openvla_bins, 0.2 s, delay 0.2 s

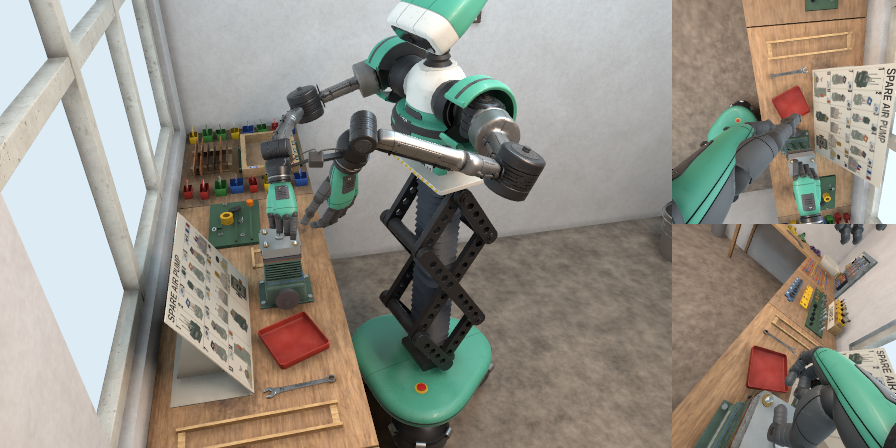R -114 26 1455, 5 83 56, 15 55 -82, 14, tips 17 26 106, 17 68 108, 6 44 74, -10 40 66, -21 39 59. L -54 -62 1178, -62 0 78, -27 -94 -22, 10, tips 69 -88 87, 29 -109 120, 5 -116 127, -18 -110 121, -41 -93 104. Base. Camera 1057, -4 -83 -56

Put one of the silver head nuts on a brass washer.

101 104 134 127 151 137 27 128 128 128 128 128 128 128 128 127 128 128 128 128 128 128 128 128 128 128 128 128 26 128 128 128 128 128 128 128 128 128 128 128 128 128 128 128 128 128 128
